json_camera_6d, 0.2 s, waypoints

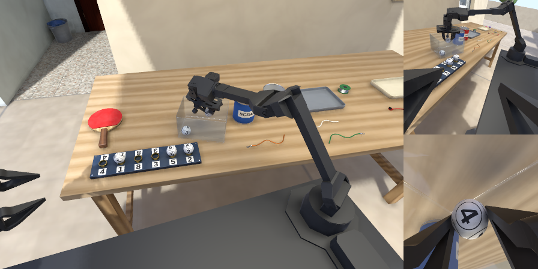R 32 -100 956, 27 38 89, -84 -36 41, 36. L -360 120 482, 78 -20 59, 56 64 -53, 66. Camera 689, 0 -70 -71
{"right": {"position": [0.032, -0.100, 0.956], "rotation": [-0.474, 0.853, -0.221, -0.839, -0.360, 0.408], "gripper": 0.036}, "left": {"position": [-0.360, 0.120, 0.482], "rotation": [0.273, -0.743, -0.611, 0.559, 0.640, -0.528], "gripper": 0.066}}

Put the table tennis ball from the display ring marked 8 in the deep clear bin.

{"right": {"position": [0.036, -0.079, 0.978], "rotation": [-0.472, 0.853, -0.223, -0.838, -0.356, 0.413], "gripper": 0.036}, "left": {"position": [-0.360, 0.120, 0.482], "rotation": [0.274, -0.742, -0.612, 0.559, 0.640, -0.527], "gripper": 0.066}}
